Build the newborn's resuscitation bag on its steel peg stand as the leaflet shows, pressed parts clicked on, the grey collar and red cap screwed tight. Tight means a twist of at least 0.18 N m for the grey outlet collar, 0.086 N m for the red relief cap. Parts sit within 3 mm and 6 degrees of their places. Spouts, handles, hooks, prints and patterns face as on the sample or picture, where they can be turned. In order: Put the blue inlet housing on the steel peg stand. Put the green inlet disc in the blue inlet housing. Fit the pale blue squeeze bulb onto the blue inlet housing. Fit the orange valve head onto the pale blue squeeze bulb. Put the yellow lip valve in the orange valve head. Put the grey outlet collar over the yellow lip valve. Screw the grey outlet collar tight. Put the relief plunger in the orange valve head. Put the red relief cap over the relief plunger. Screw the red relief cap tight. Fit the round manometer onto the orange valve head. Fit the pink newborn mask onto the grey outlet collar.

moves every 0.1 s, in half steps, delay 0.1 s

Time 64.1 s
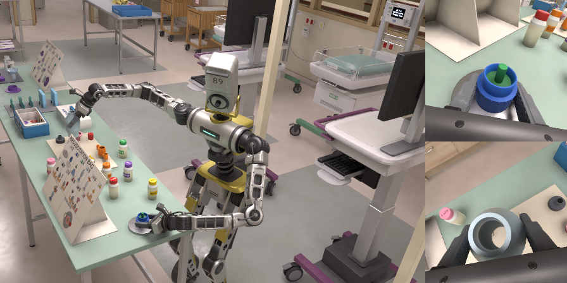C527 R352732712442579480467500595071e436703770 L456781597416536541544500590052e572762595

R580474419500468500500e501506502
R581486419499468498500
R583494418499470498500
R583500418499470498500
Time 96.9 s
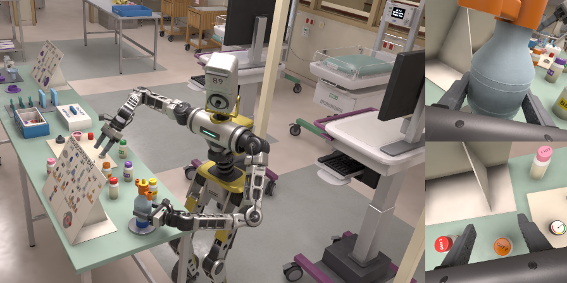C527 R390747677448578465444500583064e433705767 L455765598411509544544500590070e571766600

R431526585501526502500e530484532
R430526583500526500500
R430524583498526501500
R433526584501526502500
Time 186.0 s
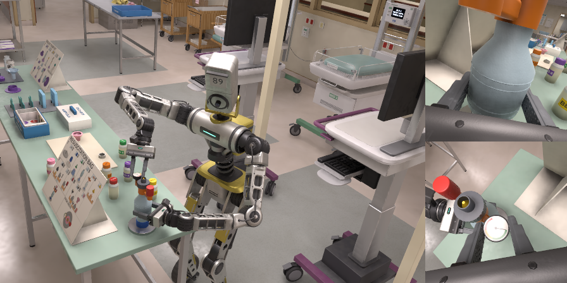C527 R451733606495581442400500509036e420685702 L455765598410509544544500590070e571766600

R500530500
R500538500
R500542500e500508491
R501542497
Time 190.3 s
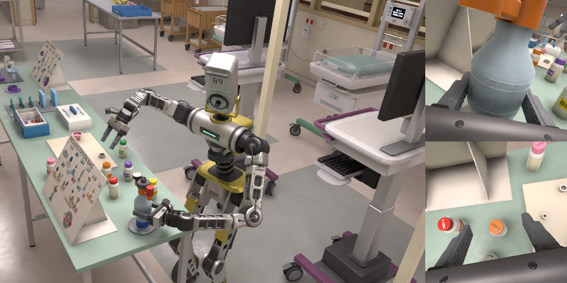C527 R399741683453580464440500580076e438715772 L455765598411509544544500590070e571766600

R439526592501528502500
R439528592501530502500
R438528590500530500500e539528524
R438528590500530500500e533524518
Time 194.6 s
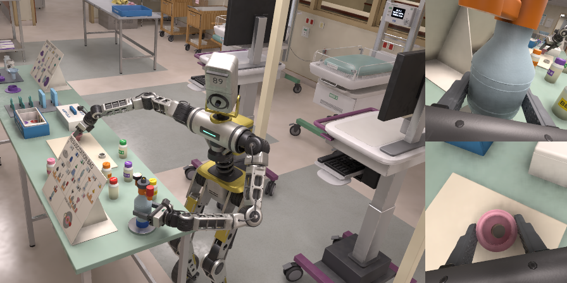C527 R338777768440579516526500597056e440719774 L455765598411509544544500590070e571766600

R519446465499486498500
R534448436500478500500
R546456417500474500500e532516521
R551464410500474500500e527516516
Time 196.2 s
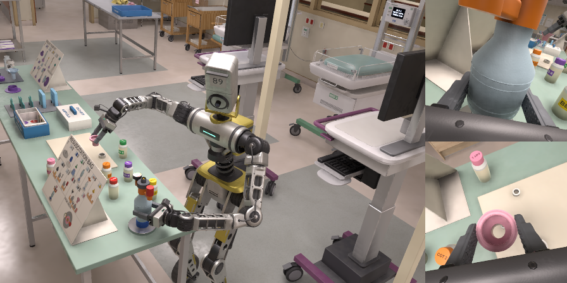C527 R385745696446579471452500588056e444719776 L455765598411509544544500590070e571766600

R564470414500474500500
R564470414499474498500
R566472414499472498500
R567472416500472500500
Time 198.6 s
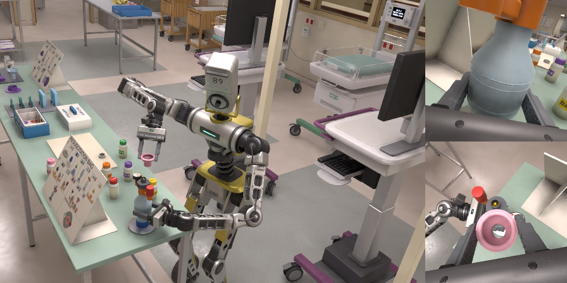C527 R461714609494579438400500509056e424675703 L455765598410509544544500590070e571766600

hold
hold
R498504481
R496508462
R495512445
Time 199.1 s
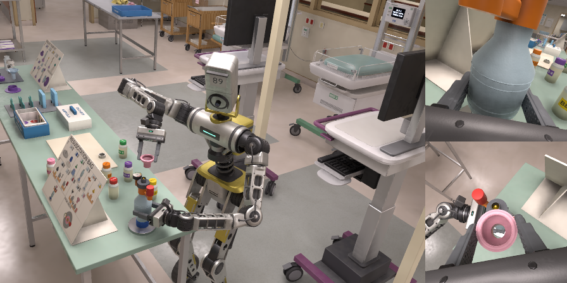C527 R460715605494579439400500509056e425676700 L455765598410509544544500590070e571766600

R493512437e514502454
R494518448
R496524467
R498524486
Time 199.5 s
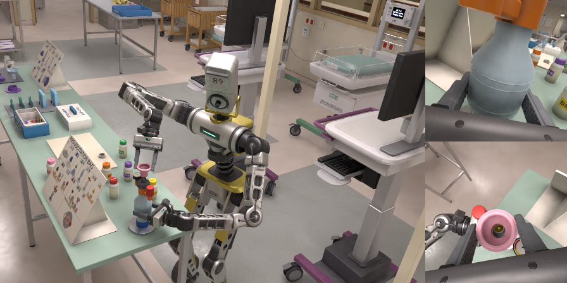C527 R459719594494579439400500509056e427677691 L455765598411509544544500590070e571766600

R500522496
R501522502
R501520502
R500512500
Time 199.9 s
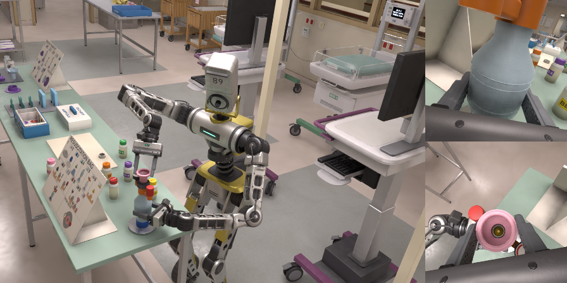C527 R459724594494578438400500509056e427679691 L455765598411509544544500590070e571766600

hold
hold
R498510501
R498516501
R498524501
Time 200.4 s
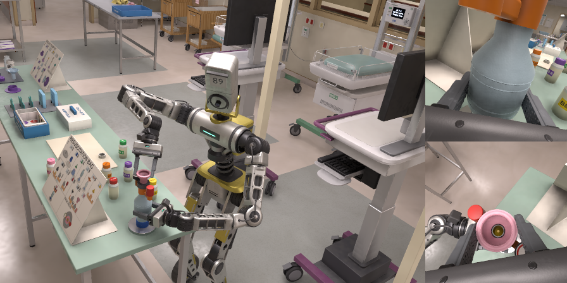C527 R459724594494578437400500509056e426679691 L455765598410509544544500590070e571766600

R500530500
R498538501
R498544501
R499546503
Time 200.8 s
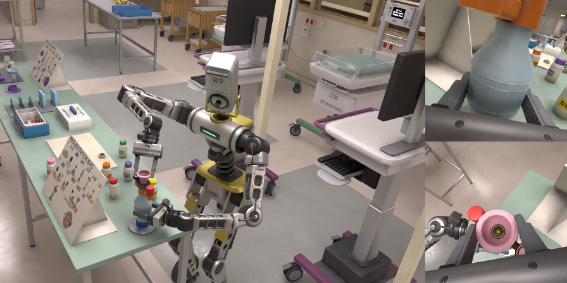C527 R459724594494576435400500509056e426680691 L455765598410508544544500590070e571766600

hold
hold
hold
R498526501
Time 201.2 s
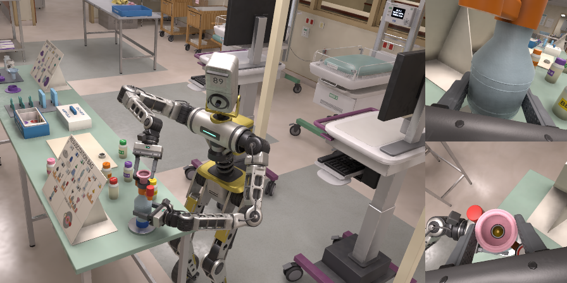C527 R459725594494576435400500509056e426680691 L455765598410508543544500590070e571766600

R498514501
R500506500
R501500502
R500496500
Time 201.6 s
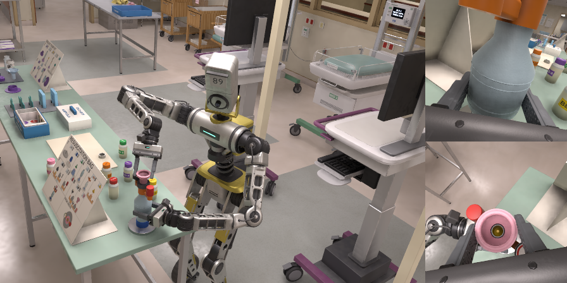C527 R459725594494578438400500510056e426680691 L455765598410509544544500590070e572766600

R500494500
hold
hold
hold
R500496500500500500519
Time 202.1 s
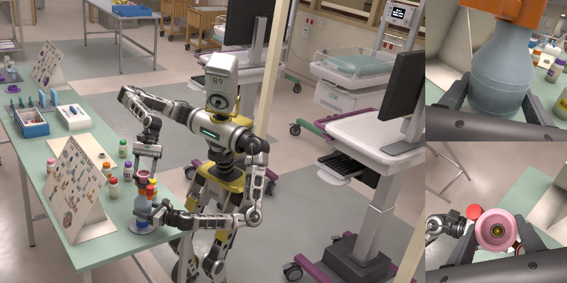C527 R459725594494579438400500510056e426680690 L455764598410509544544500590070e572766599

hold
hold
hold
hold
hold
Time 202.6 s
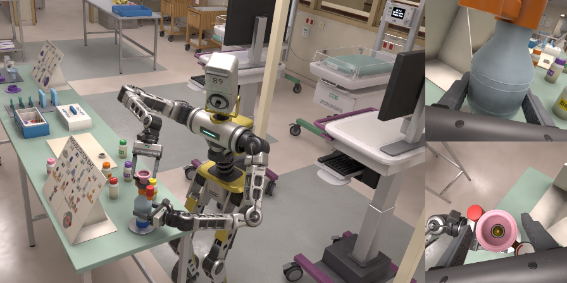C527 R459724594494579438400500509075e426680690 L455765598411509544544500590070e571766600

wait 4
R500486509500500500535 L500500500500500500526
R502468519e500482520
R503452531e501474530
R504442538e501474535
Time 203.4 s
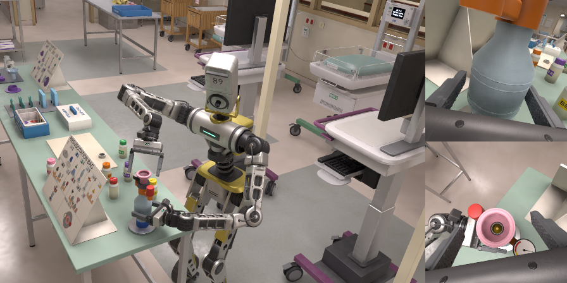C527 R459719597494578438400500510110e426676694 L455765598411509544544500590096e571766600

R504440542e500476538
R505440544
R505442544
R505446544 L502500499
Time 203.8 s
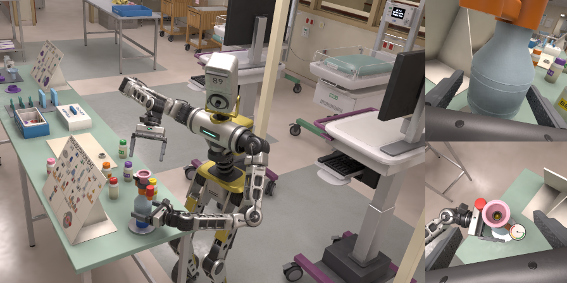C527 R460706606494578438400500510110e426672703 L455765598411509544544500590096e571766600

R504454538 L516498492
R502464528 L536498481
R502482514 L554496473
L565492468499500498500
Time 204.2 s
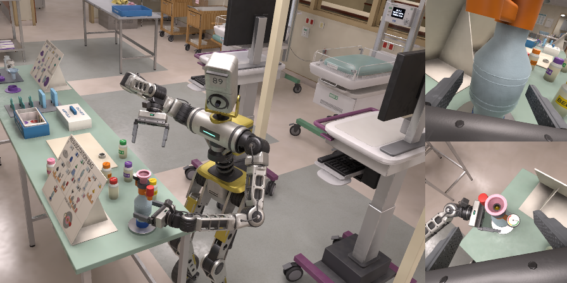C527 R461697614494578438400500509110e427669708 L461764595410509544544500590096e578765599

L566484467497500493500
L565476468494500487500
L559466471490500483500
L554460473489500481500
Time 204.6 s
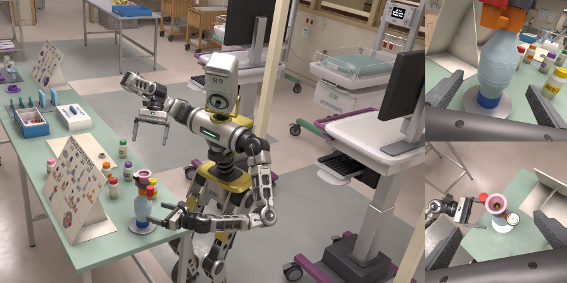C527 R461697614494579438400500509110e427669707 L475760588411517543544500590096e590758594

L545464479492500482500
L533474485492502484500
L516486492
L505494497499500498500
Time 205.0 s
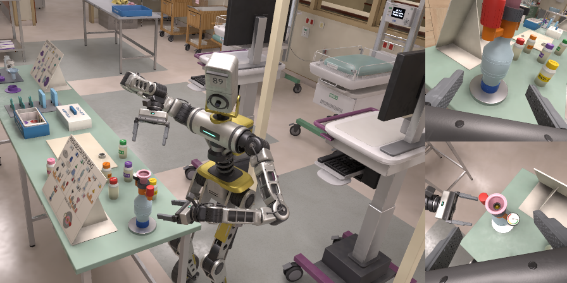C527 R461697614494579438400500509110e427669707 L484753584414531542544500590096e596750589

hold
hold
hold
hold
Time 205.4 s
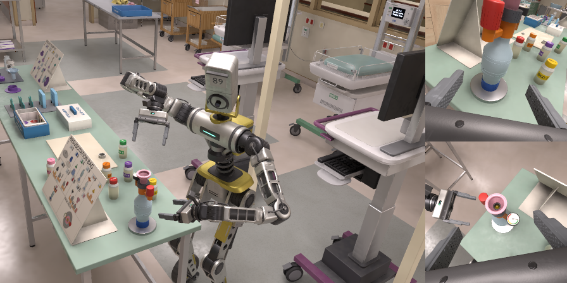C527 R461697614494579438400500509110e427669707 L484753584414531541544500590096e597749589

hold
hold
hold
hold
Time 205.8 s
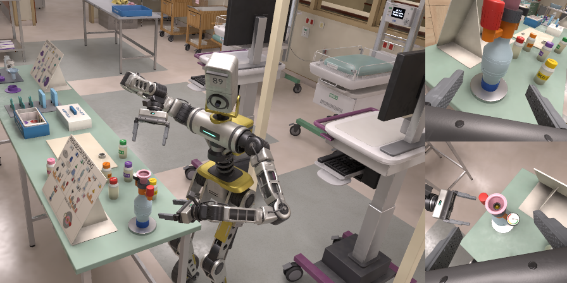C527 R461697614494579438400500509110e427669707 L484753584414531542544500590096e596750589

hold
hold
hold
hold
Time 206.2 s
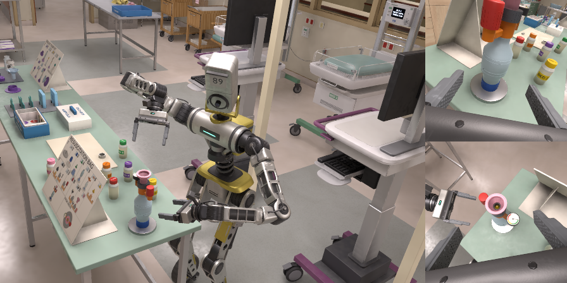C527 R461697614494579438400500509110e427669707 L484753584414531542544500590096e596750589

done
